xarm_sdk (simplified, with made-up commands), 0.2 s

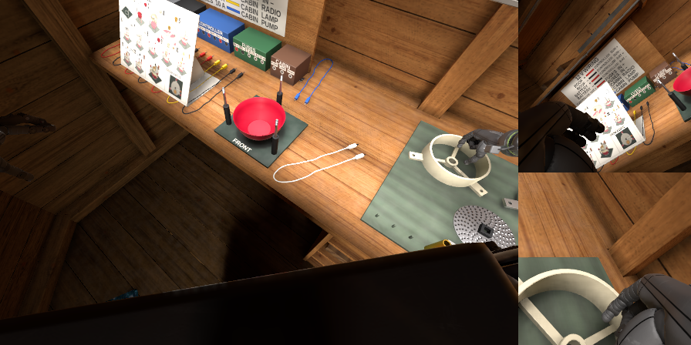R 410 -674 890, 0 0 -100, 97 -26 0, 31, tips 12 9 104, 12 69 106, 5 37 62, -8 34 55, -18 33 50. L 418 361 1101, 37 -21 -91, -79 45 -42, 81, tips 13 10 103, 18 -89 104, 3 -90 105, -11 -90 102, -24 -88 86. Base. Camera 118 -11 1444, 49 -7 -87, -15 -99 0
right.set_servo_cartesian([410.4, -673.7, 889.9, -180.0, 0.1, 74.8])
right.set_gripper_position(327)
right.move_thumb(12.2, 9.4, 104.0)
right.move_index(12.5, 69.4, 105.6)
right.move_middle(5.0, 36.7, 62.2)
right.move_ring(-8.5, 33.9, 55.4)
right.move_little(-18.2, 33.0, 50.2)
left.set_servo_cartesian([418.4, 360.5, 1101.3, -155.0, -0.1, -119.9])
left.set_gripper_position(850)
left.move_thumb(12.6, 10.3, 103.3)
left.move_index(17.7, -89.0, 104.2)
left.move_middle(3.4, -89.5, 105.2)
left.move_ring(-10.5, -90.1, 102.1)
left.move_little(-23.7, -87.9, 85.7)
base.move(0.0, 0.0, 0.0)

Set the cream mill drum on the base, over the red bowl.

right.set_servo_cartesian([410.4, -673.0, 874.1, -180.0, 0.1, 74.8])
right.set_gripper_position(326)
right.move_thumb(12.3, 9.5, 104.1)
right.move_index(12.5, 69.5, 105.2)
right.move_middle(4.9, 36.7, 61.5)
right.move_ring(-8.5, 34.1, 55.3)
right.move_little(-18.1, 33.0, 50.3)
left.set_servo_cartesian([418.5, 360.3, 1101.3, -155.0, -0.1, -119.9])
base.move(-0.1, -0.2, 0.0)
